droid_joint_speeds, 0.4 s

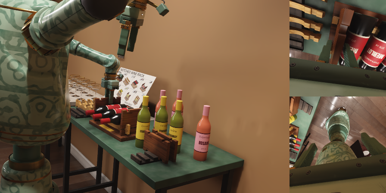R joints 138 71 -98 130 -94 127 -132, 277 -269 451, -9 12 -99, -48 -88 -7, 110. L joints 61 75 -76 102 103 -88 72, 403 435 127, 0 0 -100, 33 -94 0, 30. Torso joints 378. Base. Camera 32 -1117 495, 34 92 -20, 94 -33 9

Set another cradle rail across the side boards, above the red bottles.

[0.00, 0.00, 0.00, 0.00, 0.00, 0.00, 0.00, 0.00, 0.07, 0.06, 0.04, 0.07, 0.08, -0.10, 0.02, 0.73, 0.000, 0.000, 0.000, 0.000]
